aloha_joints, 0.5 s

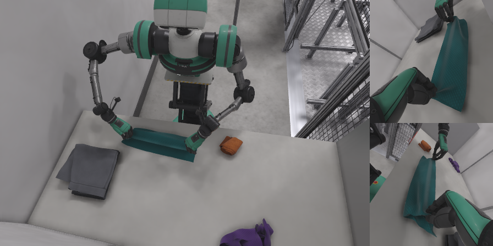R joints 35 79 -52 107 108 -50 -60, 405 -282 903, 3 1 -100, 34 94 2, 0, tips 15 39 125, 22 55 127, 4 51 126, -13 47 122, -28 49 109. L joints 13 25 -21 116 41 -76 -20, 429 91 898, 4 -1 -100, -61 79 -3, 0, tips 14 -45 123, 22 -51 126, 2 -50 127, -13 -47 122, -28 -49 110. Torso joints 324. Base. Camera 855 219 1950, -47 -16 -87, -20 98 -8
[0.219, 0.437, -0.372, 2.022, 0.720, -1.334, -0.351, 0.00, 0.014, -0.045, 0.123, 0.022, -0.051, 0.126, 0.002, -0.050, 0.127, -0.013, -0.047, 0.122, -0.028, -0.049, 0.110, 0.613, 1.372, -0.900, 1.862, 1.884, -0.867, -1.054, 0.00, 0.015, 0.039, 0.125, 0.022, 0.055, 0.127, 0.004, 0.051, 0.126, -0.013, 0.047, 0.122, -0.028, 0.049, 0.109, 0.324, 0.000, 0.000, 0.000]

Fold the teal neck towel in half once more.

[0.219, 0.436, -0.372, 2.021, 0.720, -1.334, -0.352, 0.00, 0.020, -0.079, 0.102, 0.018, -0.028, 0.114, 0.005, -0.036, 0.119, -0.013, -0.047, 0.122, -0.028, -0.049, 0.110, 0.613, 1.374, -0.897, 1.861, 1.881, -0.871, -1.053, 0.00, 0.015, 0.043, 0.124, 0.021, 0.046, 0.124, 0.004, 0.049, 0.125, -0.013, 0.048, 0.122, -0.028, 0.049, 0.109, 0.324, 0.000, 0.000, 0.000]
